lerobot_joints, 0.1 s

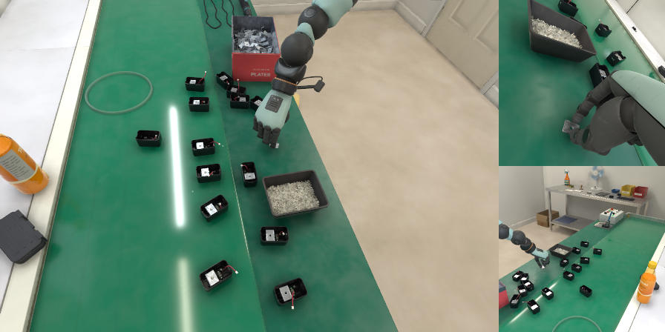R joints 19 -22 82 -21 -25 -18, 257 19 766, 1 0 -100, 97 23 1, 0, tips 15 35 124, 21 57 125, 5 43 74, -11 40 66, -27 38 59. Torso joints 485. Base. Camera 700 256 1331, -48 -33 -81, -63 78 5
{"j1.pos": 18.8, "j2.pos": -22.3, "j3.pos": 81.6, "j4.pos": -20.6, "j5.pos": -24.8, "j6.pos": -17.8, "grip.pos": 0, "thumb_x.pos": 14.7, "thumb_y.pos": 35.3, "thumb_z.pos": 124.4, "index_x.pos": 21.3, "index_y.pos": 57.4, "index_z.pos": 125.4, "middle_x.pos": 5.0, "middle_y.pos": 43.5, "middle_z.pos": 74.1, "ring_x.pos": -11.3, "ring_y.pos": 40.2, "ring_z.pos": 65.9, "little_x.pos": -27.1, "little_y.pos": 37.7, "little_z.pos": 59.4, "t1.pos": 485.0, "forward.pos": 0.0, "left.pos": 0.0, "turn_left.pos": 0.0}

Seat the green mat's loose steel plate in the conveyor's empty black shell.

{"j1.pos": 18.5, "j2.pos": -21.7, "j3.pos": 80.6, "j4.pos": -20.3, "j5.pos": -24.5, "j6.pos": -17.6, "grip.pos": 1, "thumb_x.pos": 14.5, "thumb_y.pos": 34.4, "thumb_z.pos": 124.8, "index_x.pos": 21.0, "index_y.pos": 58.2, "index_z.pos": 125.6, "middle_x.pos": 5.0, "middle_y.pos": 43.5, "middle_z.pos": 74.5, "ring_x.pos": -11.4, "ring_y.pos": 39.9, "ring_z.pos": 65.7, "little_x.pos": -27.0, "little_y.pos": 38.1, "little_z.pos": 59.5, "t1.pos": 485.0, "forward.pos": 0.0, "left.pos": 0.0, "turn_left.pos": 0.0}
